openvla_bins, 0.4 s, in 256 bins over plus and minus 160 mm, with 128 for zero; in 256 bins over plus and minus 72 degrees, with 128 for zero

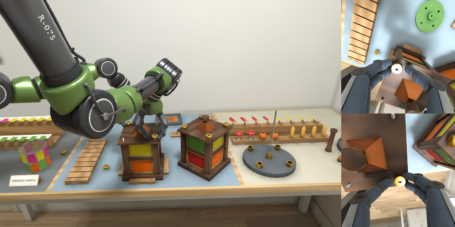R -62 77 866, 8 91 42, 100 -7 -4, 28, tips 0 -23 145, 12 22 146, -12 22 146. L -171 32 976, -1 91 41, 96 -11 27, 27, tips 0 23 145, 12 -21 146, -12 -22 147. Base. Camera 624, -4 -91 -42

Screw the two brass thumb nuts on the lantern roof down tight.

129 130 129 128 132 128 0 128 151 115 128 111 120 128 111 120 128 130 128 127 130 131 31 128 125 128 128 130 128 128 132 128 128 128 128
